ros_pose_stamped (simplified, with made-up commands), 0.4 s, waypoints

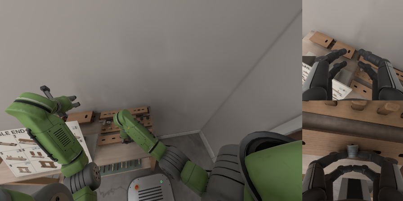R 385 80 892, -7 -1 -100, 16 -99 0, 19, tips 19 -17 131, 18 18 131, -18 7 131, -18 -7 131. L 510 356 1178, 66 24 -71, 39 -92 6, 29, tips 18 22 147, 18 -22 147, -18 -22 147, -18 22 147. Base. Camera 109 -12 1592, 65 -12 -75, -17 -98 0
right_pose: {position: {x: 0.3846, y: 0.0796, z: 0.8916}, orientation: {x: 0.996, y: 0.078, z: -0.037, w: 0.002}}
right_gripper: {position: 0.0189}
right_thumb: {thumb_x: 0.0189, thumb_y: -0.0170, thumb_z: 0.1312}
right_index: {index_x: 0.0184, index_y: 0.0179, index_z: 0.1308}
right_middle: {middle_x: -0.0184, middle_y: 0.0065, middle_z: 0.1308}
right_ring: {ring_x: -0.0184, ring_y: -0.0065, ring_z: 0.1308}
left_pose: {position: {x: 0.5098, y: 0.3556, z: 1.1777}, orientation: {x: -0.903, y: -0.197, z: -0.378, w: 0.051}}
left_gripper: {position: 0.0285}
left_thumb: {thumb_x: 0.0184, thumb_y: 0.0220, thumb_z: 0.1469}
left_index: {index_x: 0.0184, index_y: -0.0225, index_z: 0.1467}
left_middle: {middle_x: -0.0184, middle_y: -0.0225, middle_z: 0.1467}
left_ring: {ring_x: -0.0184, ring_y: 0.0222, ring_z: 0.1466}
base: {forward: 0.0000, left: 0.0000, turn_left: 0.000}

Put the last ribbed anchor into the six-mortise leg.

right_pose: {position: {x: 0.3844, y: 0.0794, z: 0.8955}, orientation: {x: 0.996, y: 0.078, z: -0.037, w: 0.002}}
right_gripper: {position: 0.0021}
right_thumb: {thumb_x: 0.0189, thumb_y: -0.0120, thumb_z: 0.1282}
right_index: {index_x: 0.0184, index_y: 0.0109, index_z: 0.1268}
right_middle: {middle_x: -0.0184, middle_y: -0.0005, middle_z: 0.1268}
right_ring: {ring_x: -0.0184, ring_y: 0.0005, ring_z: 0.1268}
left_pose: {position: {x: 0.5098, y: 0.3555, z: 1.1777}, orientation: {x: -0.903, y: -0.196, z: -0.378, w: 0.051}}
left_gripper: {position: 0.0284}
left_index: {index_x: 0.0184, index_y: -0.0223, index_z: 0.1471}
left_middle: {middle_x: -0.0184, middle_y: -0.0223, middle_z: 0.1471}
left_ring: {ring_x: -0.0184, ring_y: 0.0229, ring_z: 0.1471}
base: {forward: 0.0000, left: 0.0001, turn_left: 0.000}
